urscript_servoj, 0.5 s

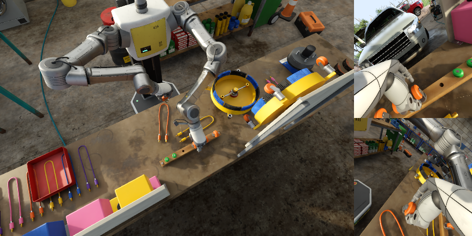R joints 98 69 -91 135 107 -37 -12, 476 -85 167, 0 0 -100, 0 100 0, 19, tips 14 25 134, 16 73 135, 7 48 68, -11 46 60. L joints 90 22 -92 74 57 -62 84, 789 -56 80, 0 0 -100, -100 0 0, 34, tips 13 -16 134, 16 -86 135, 7 -47 80, -11 -43 71. Torso joints 683. Base. Camera 1004 -290 1024, -39 21 -90, 47 88 0
servoj([1.7067, 1.2106, -1.5860, 2.3511, 1.8684, -0.6406, -0.2162]) # right
rq_move(208) # right
set_thumb([0.014, 0.025, 0.134]) # right
set_index([0.016, 0.073, 0.135]) # right
set_middle([0.007, 0.048, 0.068]) # right
set_ring([-0.011, 0.046, 0.060]) # right
servoj([1.5636, 0.3803, -1.6086, 1.2851, 1.0001, -1.0898, 1.4615]) # left
rq_move(171) # left
set_thumb([0.013, -0.016, 0.134]) # left
set_index([0.016, -0.086, 0.135]) # left
set_middle([0.007, -0.047, 0.080]) # left
set_ring([-0.011, -0.043, 0.071]) # left
set_torso([0.683])
set_base([0.000, 0.000, 0.0000])

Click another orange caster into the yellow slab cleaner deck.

rq_move(246) # right
set_thumb([0.011, 0.045, 0.128]) # right
set_index([0.019, 0.053, 0.130]) # right
set_middle([0.007, 0.049, 0.068]) # right
servoj([1.5534, 0.3749, -1.6136, 1.2808, 0.9863, -1.0859, 1.4680]) # left
set_index([0.016, -0.085, 0.135]) # left
set_ring([-0.011, -0.043, 0.072]) # left
set_base([0.000, 0.000, -0.0004])
